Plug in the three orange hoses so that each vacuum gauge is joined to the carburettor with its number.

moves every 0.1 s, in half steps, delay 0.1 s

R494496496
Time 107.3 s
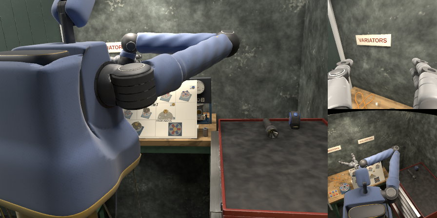C517 R443547653482507598598508517152t500408677i515590678m485590678e568528582

R494498496
hold
hold
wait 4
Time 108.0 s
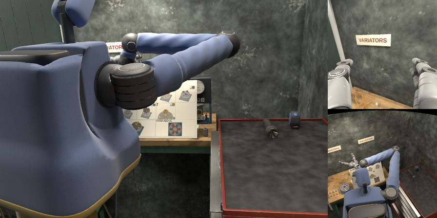C517 R443547653482507598598508517152t500408677i515590678m485590678e568529581

hold
R492496494t500501500i500499500m500499500
R487498494498500501500t500509500i500491500m500491500e486444502
R487502492495502504500t500512500i500488500m500488500e463386503
R496498493495506504500t500511499i500489499m500489499e453364498
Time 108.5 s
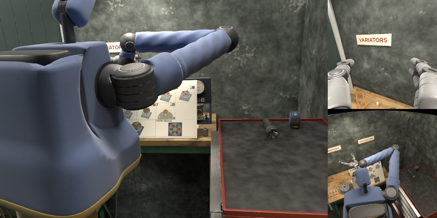C517 R442548652482507598598509517147t500414677i515584679m485584679e566523582

R507496496494508502500t500508499i500490499m500490499e452366488
R509494495494508502500t500507500i500489500m500489500e455384485
R504498494493506504500t500506500i500488500m500488500e455404483
R503498497493508504500t500506500i500488500m500488500e453412486
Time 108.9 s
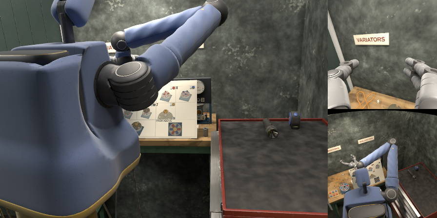C517 R443548651486510598598513513122t500426677i515570678m485570678e555495581

R505498496493510504500t500507500i500488500m500488500e445408484
R508498493490514507500t500508500i500488500m500488500e428392479
R511500488485518511500t500508500i500488500m500488500e424394472
R514500485481520512500t500509500i500488497m500488497e428400460
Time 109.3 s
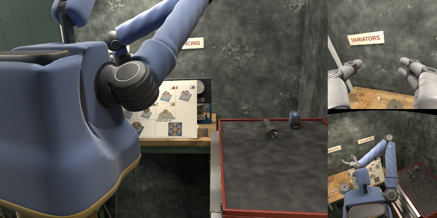C517 R446548651492515598598519505098t500434677i515555678m485555678e541473577

R519502486480522515500t500509500i500488492m500488492e435400447
R521500487478524517500t500510500i500487486m500487486e442406437
R519502488476526518500t500510500i500488486m500488486e449416432
R519502486476526518500t500510496i500489490m500489490e456424428
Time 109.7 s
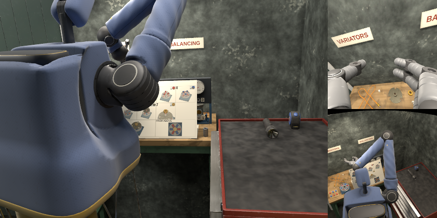C517 R451549648506529595594531485070t500446677i515538667m485538667e524450566

R519502486476524518500t500512490i500490496m500490496e469436430
R521502487476524518500t500512485i500491498m500491498e499462450
R522502489476524518500t500512486e524490471
R522504489476524518500t500510492i500495500m500495500e534502481
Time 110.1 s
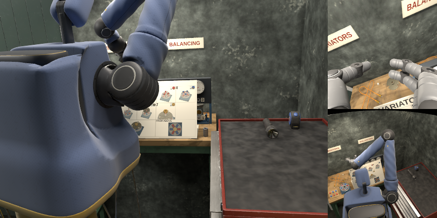C517 R457550645518546587584539462042t500462664i515526660m485526660e516435552

R522504489478524517500t500507496e535504485
R521504487479524519500t500506499e536506487
R519504488479524519500t500505500
R522504489478524517500t500507501
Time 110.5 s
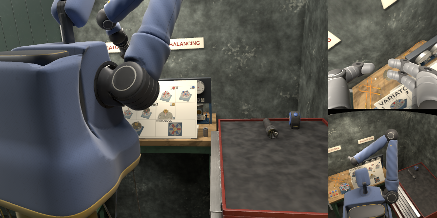C517 R463552642524563574568543441029t500471658i515522660m485522660e522435548

R522506489478522517500t500504499i500498499m500498499
R522506489479524519500t500502500i500499500m500499500
R524506488478524517500t500501500
R524508488478524517500i500501500m500501500
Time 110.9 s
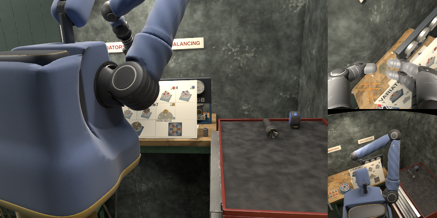C517 R468554639526578557550540423023t500476658i515521660m485521660e530438547

R522508489479524519500
R522508491479524519500e538522500
R524508490478524517500e534522500
R524510488478524517500e537526503
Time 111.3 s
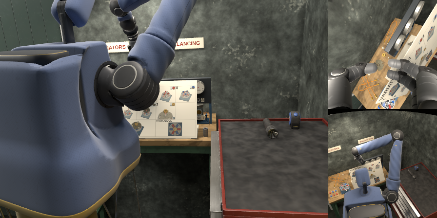C517 R474557636523589539529532410023t500476659i515522660m485522660e538442546

R524510488479524519500
R524510488479524519500
R524512488478522517500e523514495
R524512490478524517500e513500488
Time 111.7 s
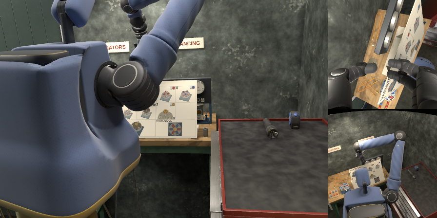C517 R480560633514597520507519402023t500477659i515522660m485522660e546448547

R522508489480524517500e525514494
R522510489482522516500e537530503
R520512491484518516500e535532504
R513508494488512510500e525524505
